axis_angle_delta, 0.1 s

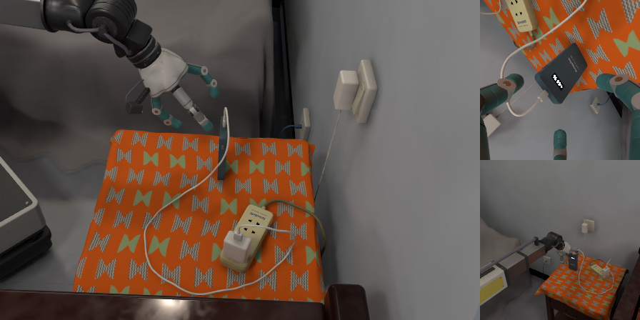R 673 482 722, 45 39 -81, -87 39 -30, 95, tips 0 -55 146, 48 28 147, -48 28 147. Camera 1221 9 1382, -45 50 -74, 69 72 6

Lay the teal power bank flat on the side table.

position: -0.1 0.0 -2.8; rotation: -0.99 -0.12 0.10 0.3; gripper: 9.5; thumb: 0.0 -0.1 0.0; index: 0.0 -0.1 0.0; middle: 0.0 0.0 0.0
